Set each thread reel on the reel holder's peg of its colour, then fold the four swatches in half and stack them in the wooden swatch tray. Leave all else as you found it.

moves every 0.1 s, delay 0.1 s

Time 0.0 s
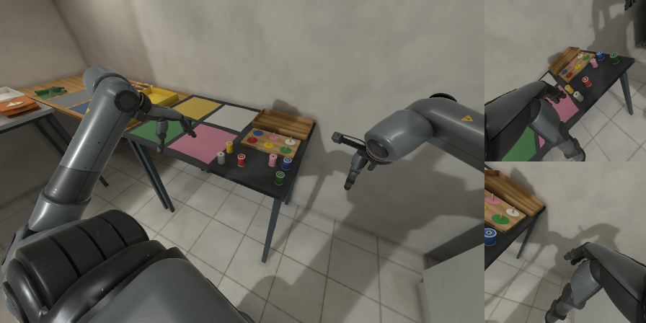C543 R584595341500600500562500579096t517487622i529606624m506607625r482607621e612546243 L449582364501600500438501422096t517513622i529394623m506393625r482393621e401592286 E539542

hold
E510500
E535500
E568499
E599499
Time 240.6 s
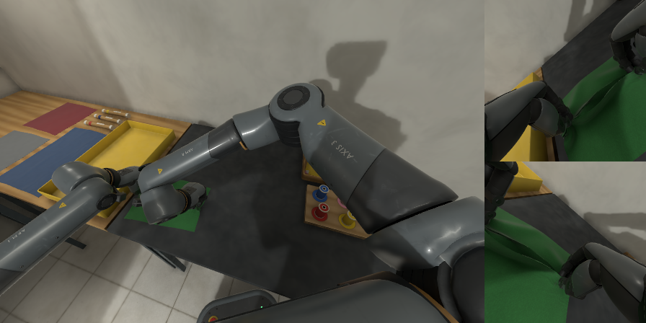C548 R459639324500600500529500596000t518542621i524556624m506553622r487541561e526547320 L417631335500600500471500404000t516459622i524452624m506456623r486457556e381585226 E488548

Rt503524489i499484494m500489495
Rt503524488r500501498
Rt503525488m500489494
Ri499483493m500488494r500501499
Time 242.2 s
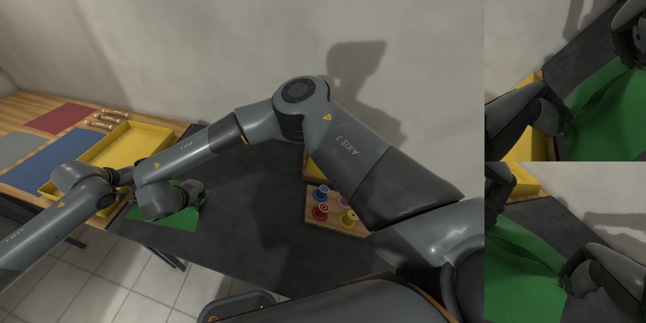C548 R459633323500600500529500596000t517542622i524555625m506552623r486543557e527544320 L417630335500600500471500404000t516459622i524452624m506456623r486457556e381585226 E488548

R499485498 L501486500
R500485498 L500485500
R500490499 L500489500
R500496500
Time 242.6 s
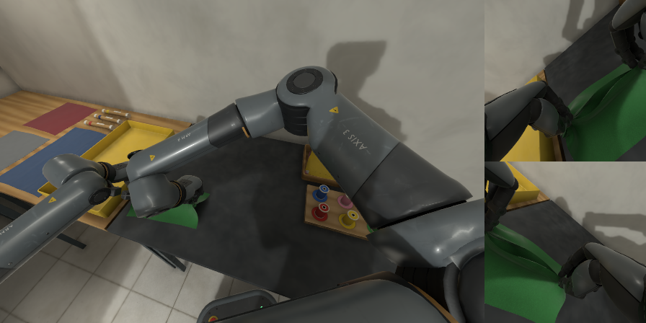C548 R459626322500600500529500596000t517542622i524555625m506552623r486543557e528540320 L417624335500600501471501404000t516459622i524452624m506456623r486457556e380583227 E488548

hold
hold
L500500500
hold
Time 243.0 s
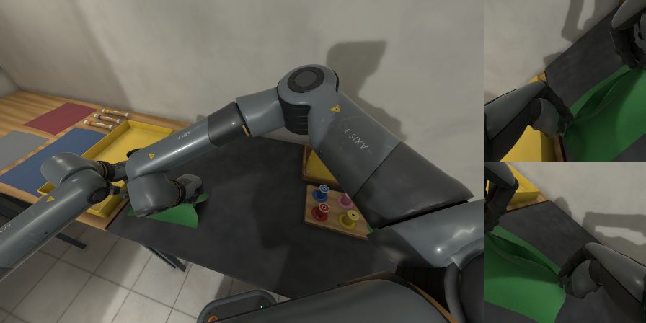C548 R459626322500600500529500596000t517541622i524555625m506552623r486543557e529539320 L417624335500600500471500404000t516459622i524452624m506456623r486457556e380582227 E488548

hold
R500493500 L500494500
R500486500 L500486500
R501480500 L500479501
R502477500 L500476501
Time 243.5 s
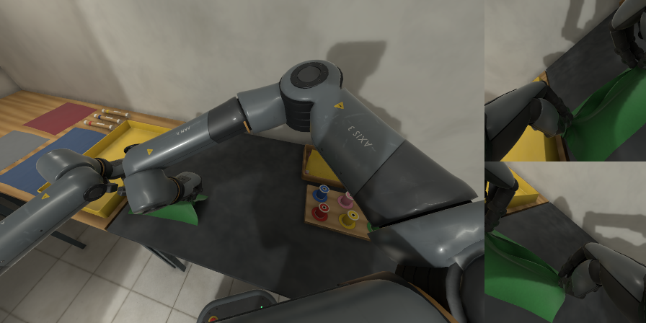C548 R459622322500600500529500596000t517541622i524555625m506552623r486543557e529538320 L417620335500600500471500404000t516459622i524452624m506456623r486457556e379581227 E488548

R501475500 L499475502
R501475501 L500475503
R503476504 L502476505
R504477507 L503477508
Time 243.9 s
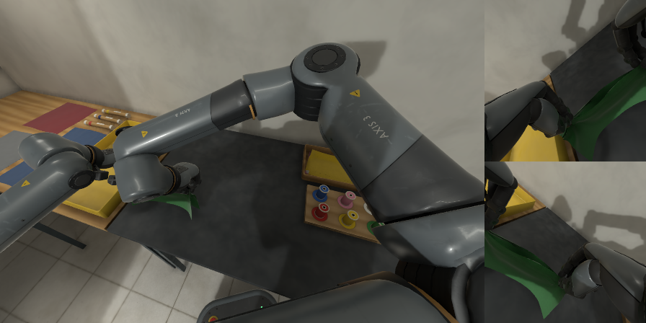C548 R460612323500600500529500596000t517541622i524555625m506552623r486543557e532532320 L417610336500600500471500404000t516459622i524452624m506457623r486457556e378577229 E488548

R505479511 L504478512
R507481514 L505480514
R508483516 L506483517
R508485517 L507486518
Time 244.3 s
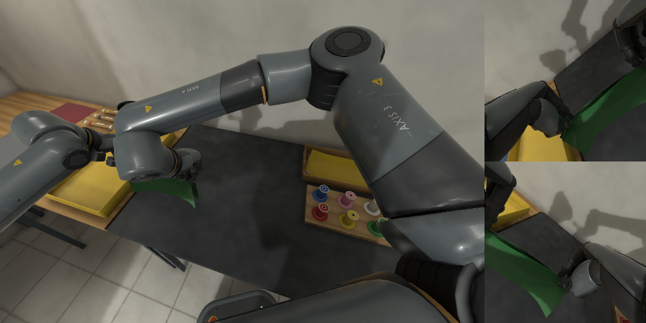C548 R462603328500600500529500596000t517541622i524555625m506552623r486543557e537527320 L419601341500600500471500404000t516459622i524452624m506457623r486457556e378575236 E488548

R508489519 L508489520
R509492521 L509492521
R510496523 L509495522
R510497524 L510497524
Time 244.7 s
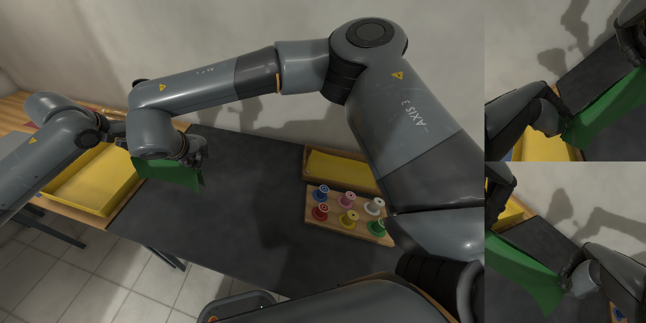C548 R466598336500600500529500596000t517541622i524555625m506552623r486543557e543525320 L423596350500600500471500404000t516459622i524452624m506457623r486457556e380575246 E488548

R510498523 L510498524
R510498523 L509498523
R510498523 L509498523
R510498523 L510498523
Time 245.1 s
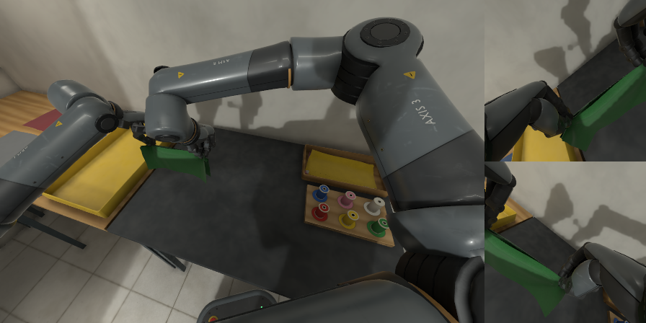C548 R470597347500600500529500596000t517541622i524555625m506552623r486543557e548525321 L427595360501600500471500404000t516459622i524452624m506457623r486457556e384576257 E488548

R510498524 L510498523
R510498522 L509498523501499501500
R508498518 L507498519
R506499513 L505498513
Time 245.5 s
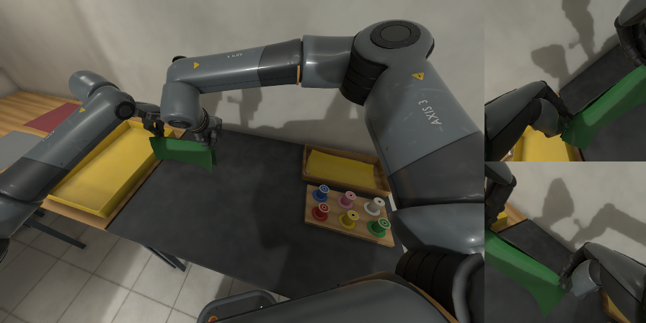C548 R474597356500600500529500596000t517541622i524555625m506552623r486543557e552525321 L431595370500600500472500404000t516459622i524452624m506457623r486457556e390575267 E488548

R503499506 L502499506
hold
L500500499500500500500
R500500500
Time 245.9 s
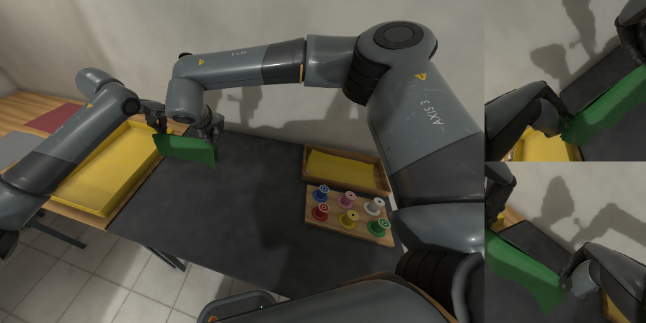C548 R475596359500600500529500596000t517541622i524555625m506552623r486543557e553526321 L432594372500600500472500404000t516459622i524452624m506457623r486457556e392575270 E488548

hold
hold
hold
hold
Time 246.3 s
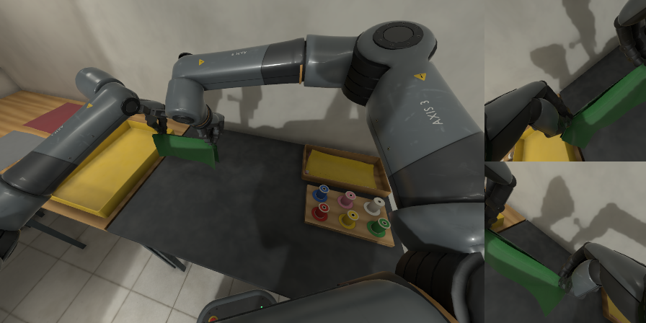C548 R475596359500600500529500596000t517541622i524555625m506552623r486543557e553526321 L432594372500600500472500404000t516459622i524452624m506457623r486457556e392575270 E488548

hold
hold
B500500496
B500500486
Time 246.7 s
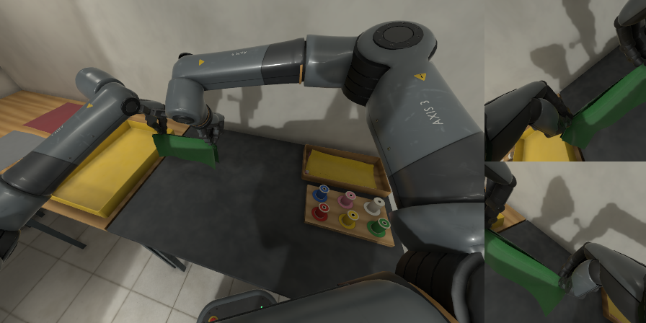C548 R475596359500600500529500596000t517541622i524555625m506552623r486543557e553526321 L432594372500600500472500404000t516459622i524452624m506457623r486457556e392575270 E488548

B500500472
R503500500 L502499501 B500500457
B500500445
L503500501 B500500436
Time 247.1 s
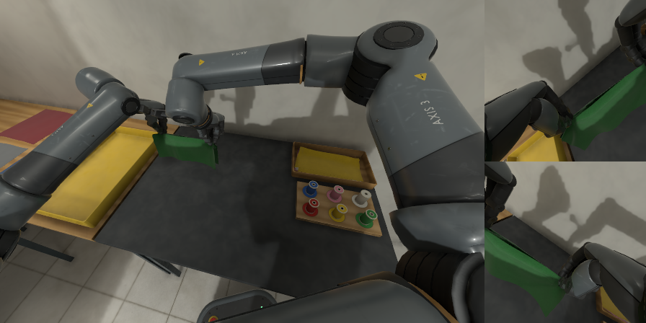C548 R475596359500600500529500596000t517542622i524555625m506552623r486543557e552526322 L432594373500600500472500404000t516459622i524452624m506457623r486457556e391575268 E488548

R502499500 B500500430
R501499500 L500500500500501500500 B500500426
L500499500 B500500424
L501499500 B500500425
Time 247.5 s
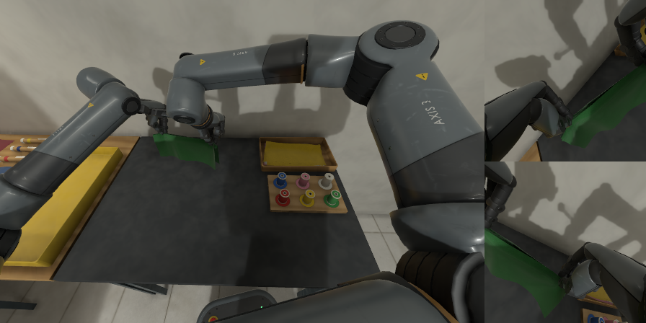C548 R475596359500600500529500596000t517542622i524555625m506552623r486543557e551526322 L432594373500600500471500404000t516459622i524452624m506457622r486457556e391575267 E488548

B500500428
B500500435
B500500445
B500500456
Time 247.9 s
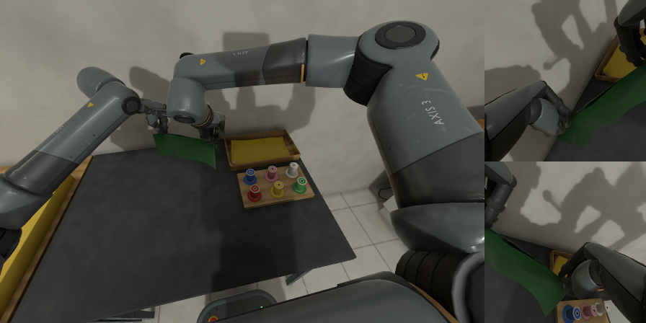C548 R475596359500600500529500596000t517542622i524555625m506552623r486543557e551526322 L432594373500600500471500404000t517459622i524452624m506457622r486457556e391575268 E488548

L498500499 B500500468
R498500499 L497500499 B500500481
L497500499500499500500
R498500499
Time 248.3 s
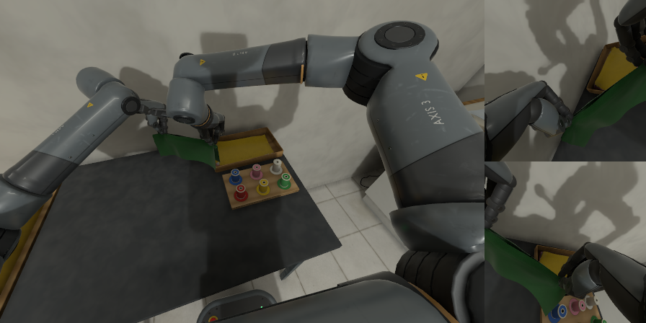C548 R475596359500600500529500596000t517542622i524555625m506552623r486543557e553526321 L432594373500600500471500404000t517459622i524452624m506457622r486457556e392575270 E488548

hold
hold
hold
hold
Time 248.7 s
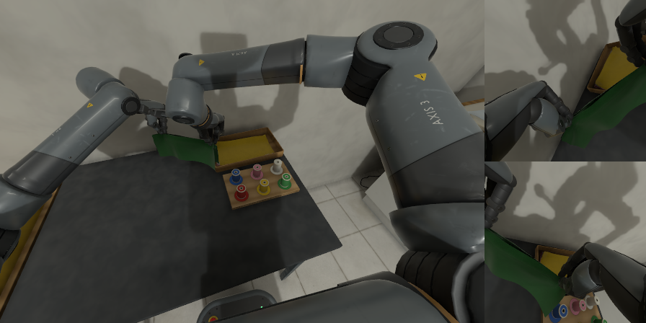C548 R475596359500600500529500596000t517542622i524555625m506552623r486543557e553526321 L432594372500600500472500404000t517459622i524452624m506457622r486457556e392575270 E488548

R506500502500498500500 L506500499500498500500
R513501505500496500500 L513501498500496500500
R521501507500494500500 L521501497500494500500
R525501508500493500500 L525501497500493500500
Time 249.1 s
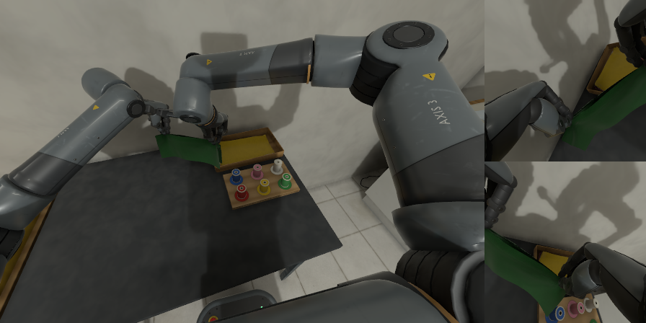C548 R479597360500600500525500597000t517542622i524555625m506552623r486543557e557526321 L436595372500600500476500403000t517459622i524452624m506457622r486457556e393576271 E488548

R526501509500492500500 L526501497500493501500
R526501509500492500500 L526501497500492501500
R525501509500492500500 L525501497500492500500
R525502510500492500500 L526501497501493500500
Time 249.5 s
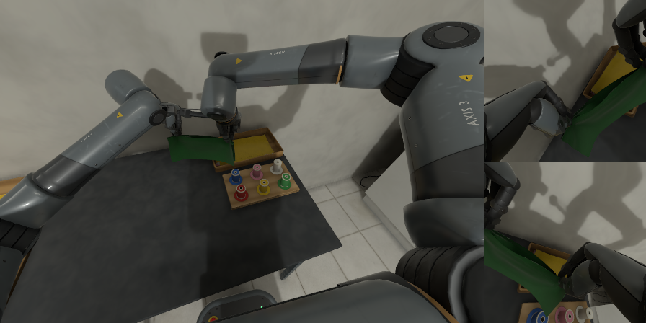C548 R489597364500600500514500599000t517542622i524555625m506552623r486543557e569525319 L446595371500600500487499401000t517459622i524452624m506457622r486457556e396577274 E488548

R525502509500492500500 L526501497501493500500
R526501509500493500500 L526502497500492500500
R525501509500493500500 L526501497500492500500
R525501510500492500500 L525501497500492500500
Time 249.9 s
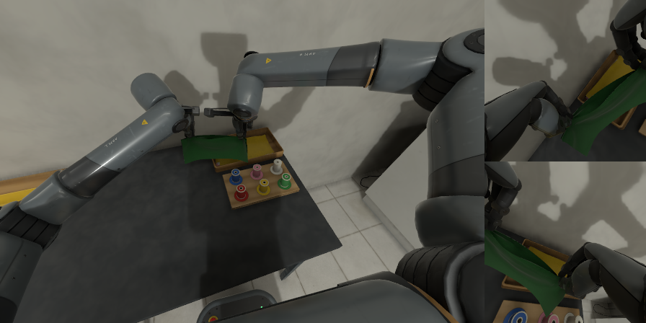C548 R500598369500600500502500600000t517542622i524555625m506552623r486543557e580526315 L457596370500600500499500400000t516459622i524452624m506457622r486457556e402579278 E488548

R525502509500492500500 L525502496500493500500
R525502509500492500500 L525502496500493500500
R525501509500492500500 L525501497500492500500e516498512
R526501509500493500500 L525501497500492500500
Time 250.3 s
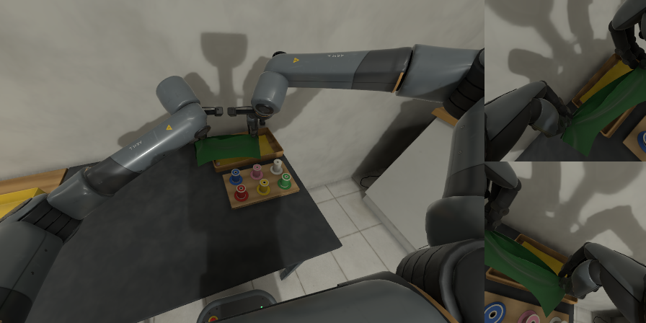C548 R511599373500600500490500599000t517542622i524555625m506552623r486543557e590527310 L468597368500600500510500401000t516459622i524452624m506457622r486457556e408581283 E488548

R526502509500493500500 L525501497500493500500
R525502509500492500500 L526501497500493500500
R525501509500492500500 L525501497500492500500
R525501509500492500500 L524502497500492500500
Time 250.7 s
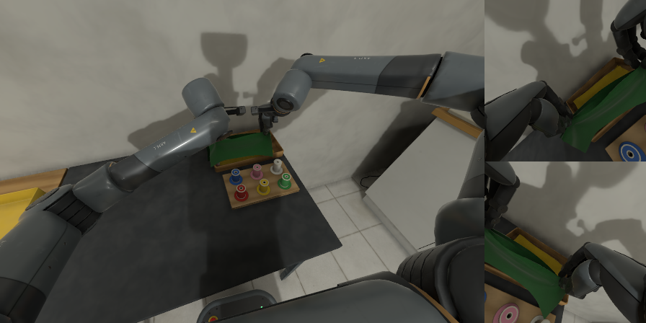C548 R522599377500600501478499598000t517542622i524555625m506552623r486543557e598529305 L479597367500600500521500402000t516459622i524452624m506457622r486457556e416580287 E488548

R520501508500494500500 L520501497500494500500
R514501506500496501500 L514501498500496500500
R507500503 L506500499
R502499501500499500500 L501500500
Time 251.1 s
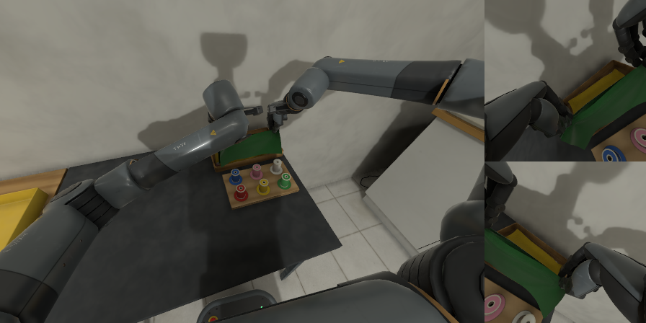C548 R530600380499600500471499596000t517542622i524555625m506552623r486543557e603530301 L487598366500600500529500404000t516459622i524452624m506457622r486457556e424580291 E488548

hold
hold
hold
hold
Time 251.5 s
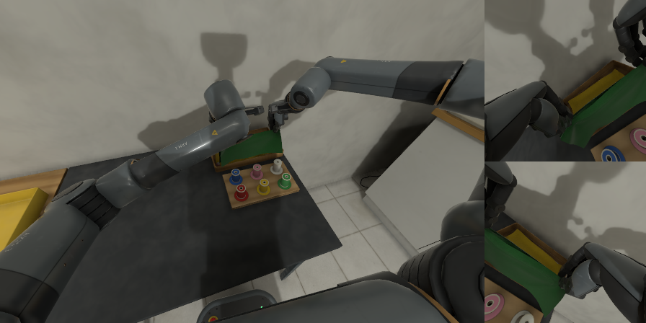C548 R530600380500600500470499595000t517542622i524555625m506552623r486543557e604531300 L487598366500600500529500404000t516459622i524452624m506457622r486457556e425580291 E488548

hold
R500500499
hold
hold
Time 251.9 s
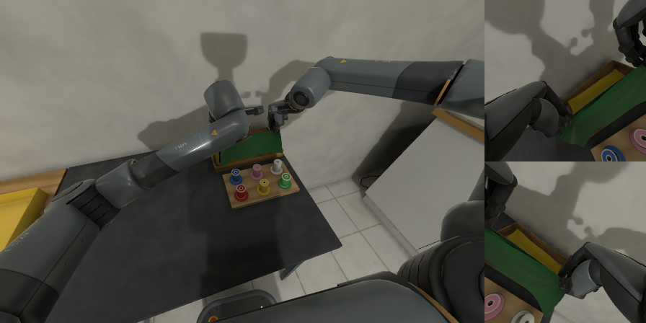C548 R530600380500600500470500595000t517542622i524555625m506552623r486543557e604531300 L487598366500600500529500404000t516459622i524452624m506457622r486457556e425580291 E488548

hold
hold
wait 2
R500504500 L500504499
R499508499 L500508499
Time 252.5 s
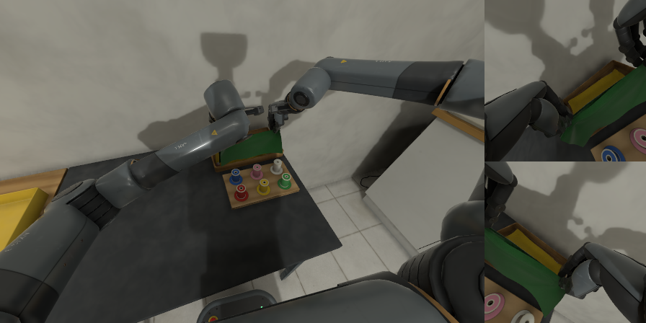C548 R530600380500600500470499595000t517542622i524555625m506552623r486543557e604531300 L487598366500600500529500404000t516459622i524452624m506457622r486457556e425580291 E488548

R499512499499500499500e497499503 L500512500500499500500
R499514499 L500514500
R499515500 L500516499
R499516499 L500516499501500500500
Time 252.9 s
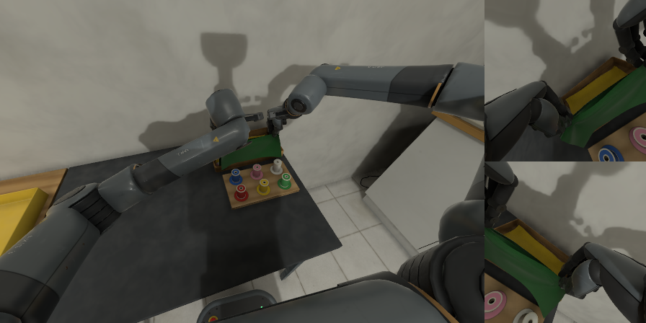C548 R530605380501600499470501595000t517542622i524555625m506552623r486543557e602531302 L487603366500600500530500405000t516459622i524452624m506457622r486457556e425582290 E488548

R499515500 L499515501
R499514502 L499513502
R498512504 L498512504e499500500
R498510506 L498511506
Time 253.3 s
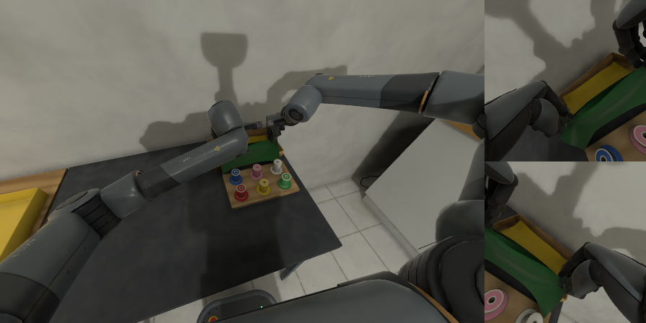C548 R529612380500600499470501595000t517542622i524555625m506552623r486543557e601533304 L487610367500600501530500405000t516459622i524452624m506457622r486457556e424585288 E488548

R497509509 L497508509
R497507510 L497507510
R496505512 L496505512
R496503514 L495504513
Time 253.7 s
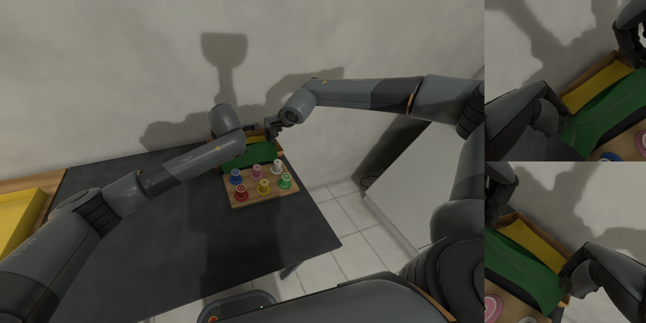C548 R528615384501600499470501595000t517542622i524555625m506552623r486543557e599535306 L485613371500600500530500405000t516459622i524452624m506457622r486457556e424585288 E488548

R495504514 L496503514
R496504514 L496503514
R496504514 L496504514
R496504514 L495505513
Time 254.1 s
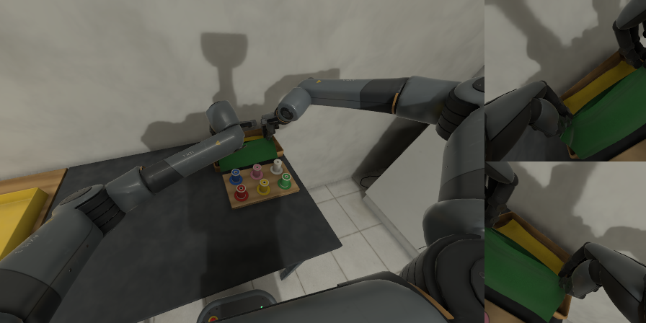C548 R526617390501600499470501595000t517542622i524555625m506552623r486543557e595538310 L484615377500600500530500405000t516459622i524452624m506457622r486457556e426583290 E488548

R496506513 L495506513
R496507513 L495506513
R496507513 L496506513
R496506513 L496506513
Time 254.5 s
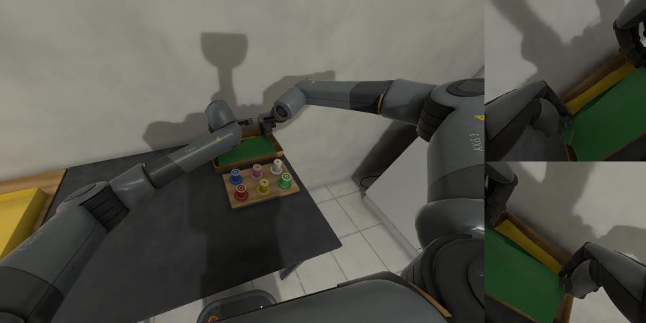C548 R524620396500600499470501595000t517542622i524555625m506552623r486543557e591541313 L482617383500600500530500405000t516459622i524452624m506457622r486457556e428582291 E488548

R497505510 L496506510
R497504507 L497504507
hold
R500500501 L500500501
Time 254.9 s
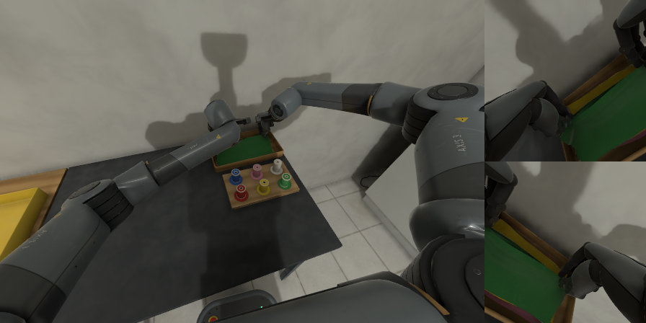C548 R523622400500600499470501595000t517542622i524555625m506552623r486543557e587544316 L480620387500600500530500405000t516459622i524452624m506457622r486457556e430582292 E488548

hold
L500500500500500501500
hold
hold
hold
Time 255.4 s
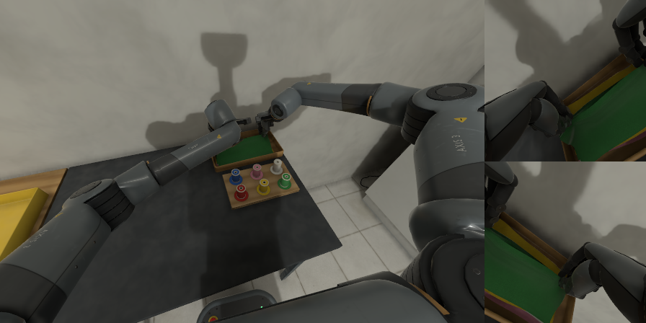C548 R523622400500600499470501595000t517542622i524555625m506552623r486543557e587544316 L480620387500600500530500405000t516459622i524452624m506457622r486457556e431581292 E488548

R499501502 L499501502
R498503505 L498503505499500499500
R498506508499500500500 L497505508
R497507510498500499500 L497506510498500499500
R497507510 L497508510
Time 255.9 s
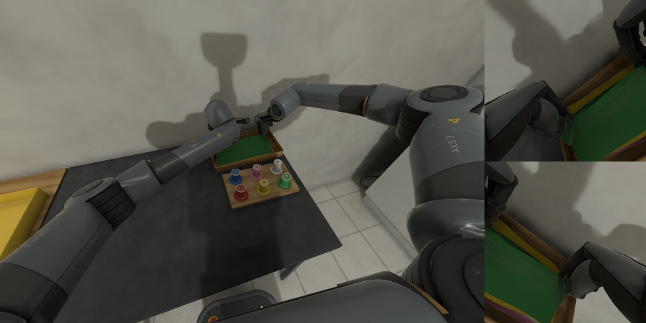C548 R522623402500600499470501595000t517542622i524555625m506552623r486543557e585546317 L480621389500600499530499405000t516459622i524452624m506457622r486457556e432581293 E488548

R497507509499500500500 L497508509499500500500
R497508509498500500500 L497508509498500499500
R497508509498500499500 L497507509497500499500
R497508509498500499500 L497508509498500499500
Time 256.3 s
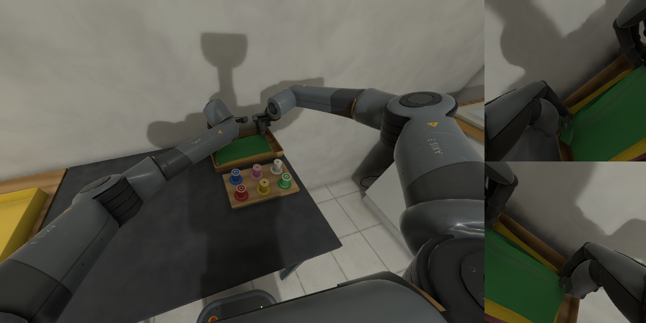C548 R521627406501600496470504595000t517542622i524555625m506552623r486543557e580550319 L479625393502600496530496405000t516459622i524452624m506458622r486457556e436579294 E488548

R498508508498500499500 L496508508498500499500
R498507506498500499500 L497506506498500500500
R498505504 L498505504499500500500
L499503502
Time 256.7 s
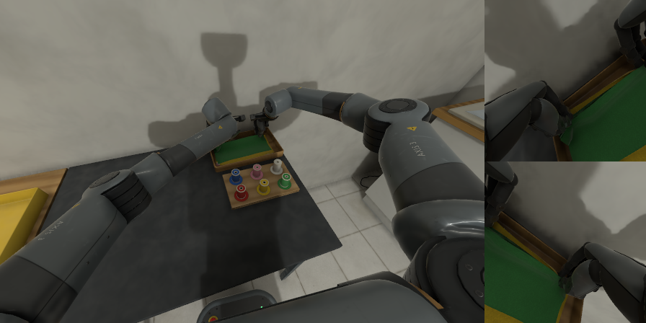C548 R520630410503600492470508595000t517542622i524555625m506552623r486543557e574554321 L477628396503600492530492405000t516459622i524452624m506458622r486457556e441577295 E488548

R500500501500500500500 L499500501500500500500
L500499500
hold
hold
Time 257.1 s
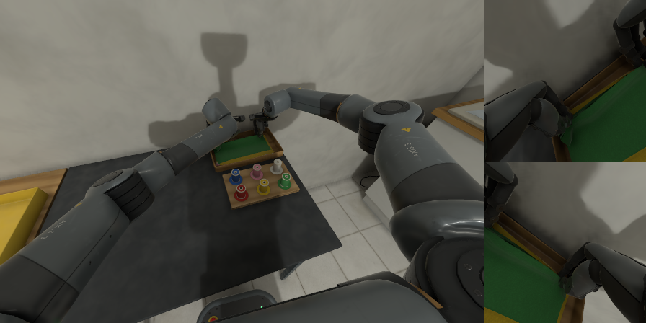C548 R519631410503600492470508595000t517542622i524555625m506552623r486543557e573555321 L477629397503600492530492405000t516459622i524452624m506458622r486457556e442577296 E488548

Rt503523489i499486494m500491494r500500501 Lt504477489i499514494m500507495r500500501
Rt501507497i500498498m500502499r500499504 Lt502493496i500497500m500493500r500501504
Rt500488501i501511500m500515501r500498508 Lt501512501i501484501m500479502r500502508
Rt500481502i501515500m500518502r500500507 Lt500520502i502480501m500474503r500500507
Rt500478502i501515500m500517501r500499505 Li502483501r500501505
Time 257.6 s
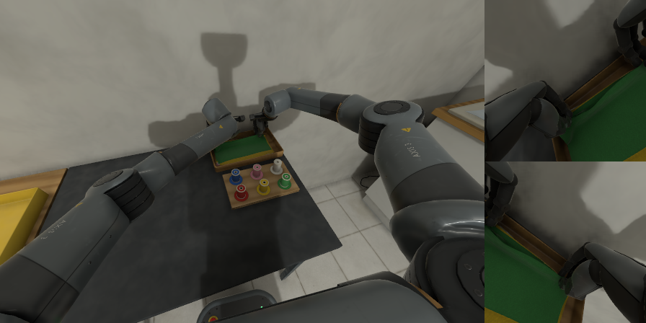C548 R519631410503600492470508595006t517538622i525561624m506560623r487541562e573555321 L477629397503600492530492405002t518462621i524443625m506445623r487459562e442577296 E488548

Rt500488501i501508500m500508501r500499503 Li501490499m500489500r500501503
Rt500496500i500502500m500502500 Lm500496500
Lt500501500
hold
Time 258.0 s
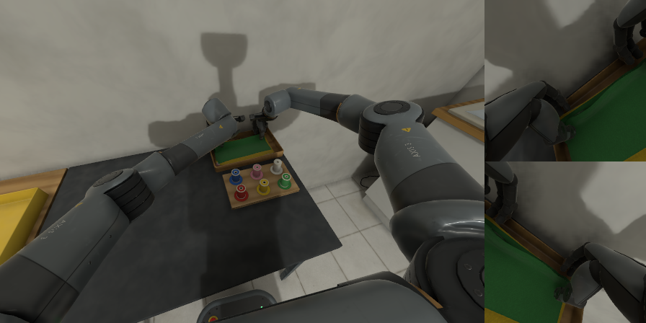C548 R519631410503600492470508595033t517522623i526571624m506572624r487540566e573555321 L477629397503600492530492405032t517478623i526429624m506429625r487460566e442577296 E488548

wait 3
R500500500
R500500501 L500500501
R499500502 L499500502
R499500502 L499500503
R499500502
